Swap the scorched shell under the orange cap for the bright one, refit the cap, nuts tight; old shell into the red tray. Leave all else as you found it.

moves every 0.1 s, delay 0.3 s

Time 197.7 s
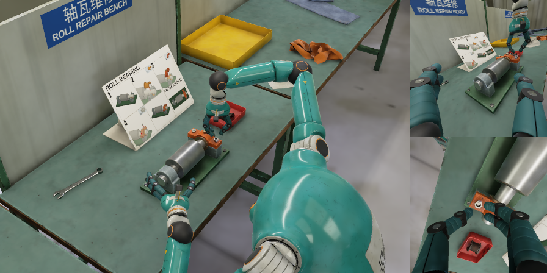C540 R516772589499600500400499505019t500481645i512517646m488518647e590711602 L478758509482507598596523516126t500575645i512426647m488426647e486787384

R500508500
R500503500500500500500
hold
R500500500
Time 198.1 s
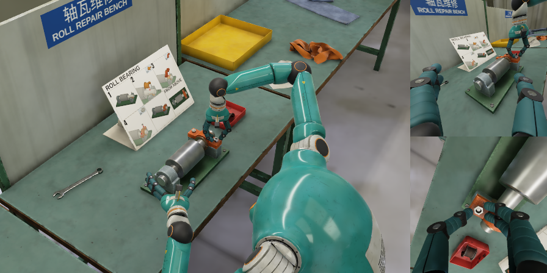C540 R516780588500600500400500498019t500481645i512517646m488518647e589712602 L478758509482507598596523516126t500575645i512426647m488426647e486787384

Rt500504500i500497500m500496500
Rt500505500i500496500m500495500
R500500500500501500500t500505500i500496500m500494500
Rt500500499i500496500m500494500
R499500500500500500500t500499500i500496501m500494500
Ri500496501m500499500
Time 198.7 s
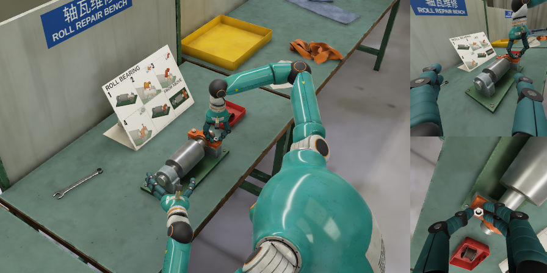C540 R516780588500600500400500498013t500484646i512515646m488514647e589712602 L478758509482507598596523516126t500575645i512426647m488426647e486787384

R500500500i500495500
Ri500493499
R500500500500501500500t500504498i500497498m500495498
R500500500500508500500t500507497i500496497m500492497
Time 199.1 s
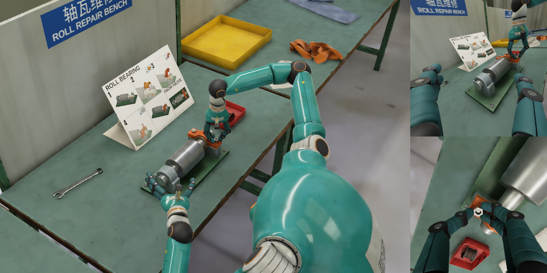C540 R516780588500600500400500498011t500482646i512511647m488510647e589712602 L478758509482507598596523516126t500575645i512426647m488426647e486787384

R501500500500518500500i500497498
R500500500500536500500m500494498e501502501
R500500500500551500500
R500500500500558500500i500496498
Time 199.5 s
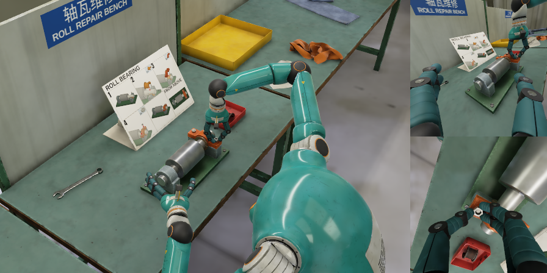C540 R516780588500600500400500507008t500484645i512509646m488509646e589712602 L478758509482507598596523516126t500575645i512426647m488426647e486787384

R500500500500560501500t500507498i500495498
R500500500500561501500m500494498
R500500500500560500500t500508497i500494498m500493497
R500499500500560500500
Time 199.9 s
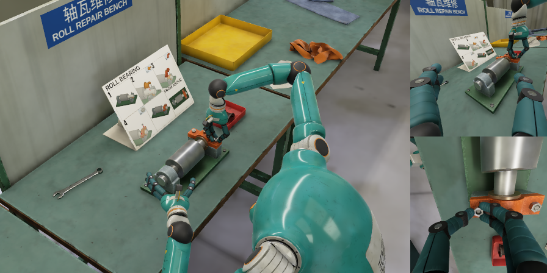C540 R516780589500600500431500573008t500484645i512509646m488509647e589712602 L478758509482507598596523516126t500575645i512426647m488426647e486787384

R500500500500560500500e501504502
R500500500500560501500t500508497
R500500500500560501500
R500499500500560500500
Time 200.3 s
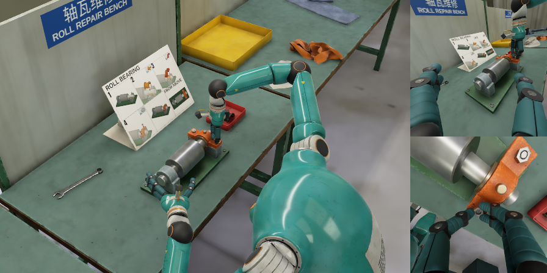C540 R516780588500600500514500599007t500484645i512509646m488508646e589712602 L478758509482507598596523516126t500575645i512426647m488426647e486787384

R500500500500561500500
R500500500500560500500
R500499500500560501500
R500500500500559501500
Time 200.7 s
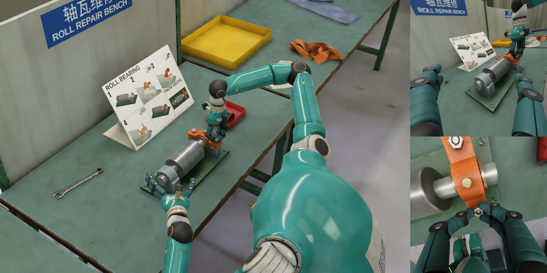C540 R516780589500600500586500551007t500484645i512509646m488508646e589712602 L478758509482507598596523516126t500575645i512426647m488426647e486787384

R500500500500560500500
R500500500500560500500
R500500500500560500500
R500499500500560500500
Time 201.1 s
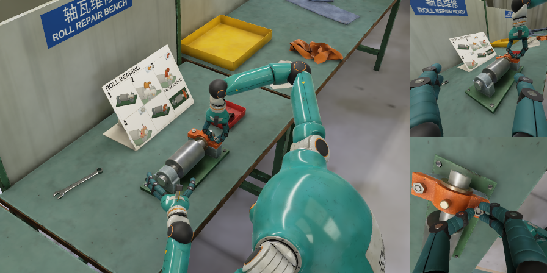C540 R516780588500600500594500466007t500484645i512509646m488508646e589711602 L478758509482507598596523516126t500575645i512426647m488426647e486787384

R500500500500560500500
R500500500500560501500
R500500500500561501500e501503501
R500500500500560500500
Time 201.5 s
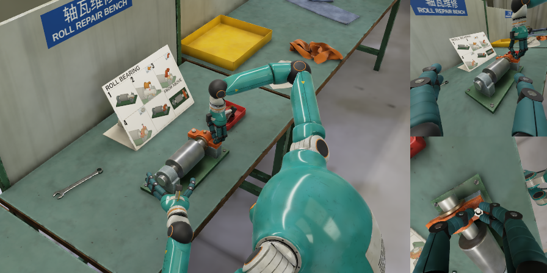C540 R516780588500600500532500405007t500484645i512509646m488508646e589711601 L478758509482507598596523516126t500575645i512426647m488426647e486787384

R500499501500556500500
R500499500500535500500
R500500500500513500500
Rt500507498i500495498m500494498
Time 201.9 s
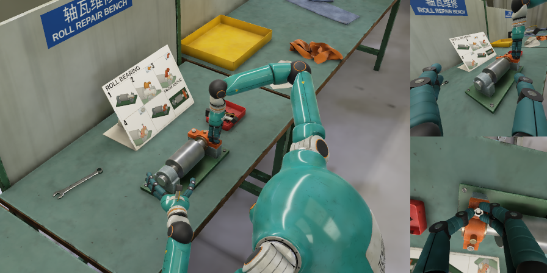C540 R516780588500600500447500415007t500484645i512509646m488508646e589711602 L478758509482507598596523516126t500575645i512426647m488426647e486787384

Rt500505498i500496498m500495498
Rt500504499i500497499m500497499
R500499500t500502500i500499500m500499500
R500498500500499500500t500499500i500501500m500501500
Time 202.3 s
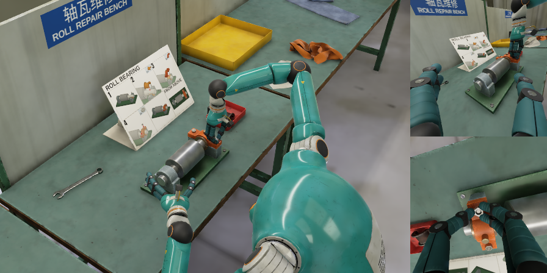C540 R516780588500600500430500428008t500484645i512509647m488509647e589711601 L478758509482507598596523516126t500575645i512426647m488426647e486787384

R500497500500493500500t500498500i500502500m500502500
R500496500500483500500t500497499i500503499m500503499
R500497500500465500500t500496499i500503499m500503499
R500499500500449500500t500498500i500503500
R500500500500442500500t500501500i500505500m500506500
R500500500500441499500
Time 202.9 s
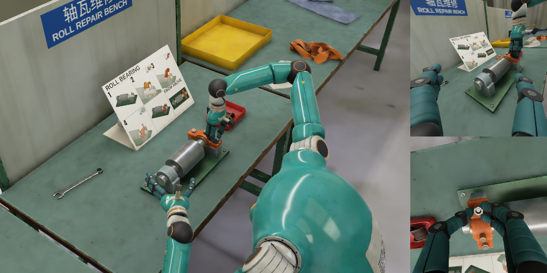C540 R516779588500600500445500417013t500482645i512512646m488511646e589711601 L478758509482507598596523516126t500575645i512426647m488426647e486787384

R500500500500440499500i500503500
R500500500500440500500
R500500500500439500500e501504502
R501500500500439500500
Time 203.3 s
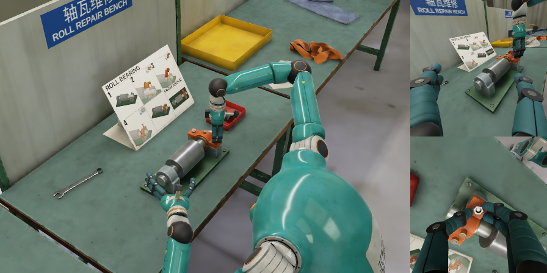C540 R516779588500600500526500404018t500481645i512516646m488516646e589710601 L478758509482507598596523516126t500575645i512426647m488426647e486787384

R501500501500440500500
R500500500500441500500
R499500500500440500500
R499500500500439500500
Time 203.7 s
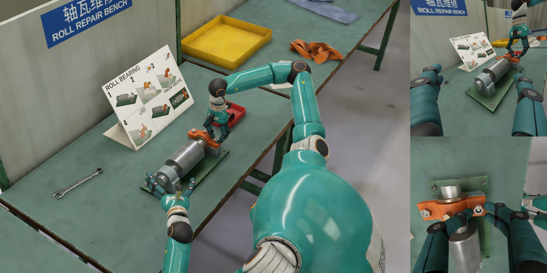C540 R516779588500600500592500461018t500482645i512517646m488518646e589712602 L478758509482507598596523516126t500575645i512426647m488426647e486787384

R500500500501440500500
R500500500501440500500
R500500500500440499500
R500500500500440499500
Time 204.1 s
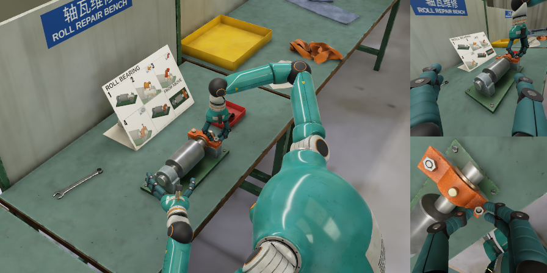C540 R516779589500600500588500547018t500482645i512517646m488518646e589711602 L478758509482507598596523516126t500575645i512426647m488426647e486787384

R500500500500440500500
R500500500500439500500e501504502
R500500500500440500500
R501501500500440499500
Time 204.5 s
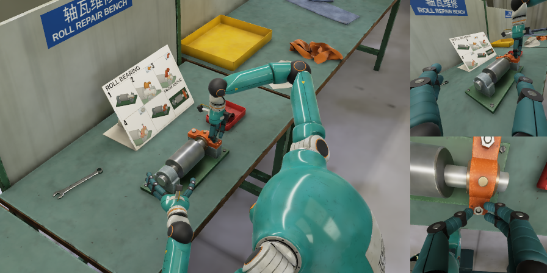C540 R516779588500600500519500598018t500482645i512517646m488518646e589711602 L478758509482507598596523516126t500575645i512426647m488426647e486787384

R500500500500440500500
R500502500500442500500
R500503500500454500500
R500503500500469500500
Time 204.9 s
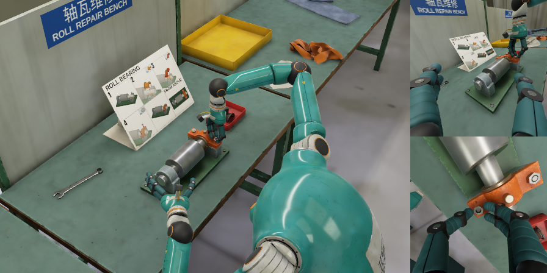C540 R516779588500600500435500576018t500482645i512517646m488518646e589712602 L478758509482507598596523516126t500575645i512426647m488426647e486787384

R500502500500484500500
hold
hold
hold
